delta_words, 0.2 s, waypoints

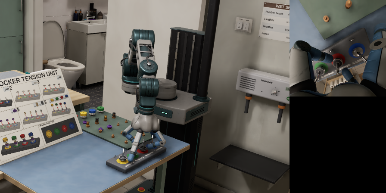R 51 696 1469, 0 100 0, 93 0 -37, 38, tips 0 -28 127, 124 0 138, 0 28 128, -124 0 139. Base. Camera 722, 3 31 95, 100 -9 0

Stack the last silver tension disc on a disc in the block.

R up 20 tipaway 0 open 1t500500500i499500501m500500500r500500500 B500500500
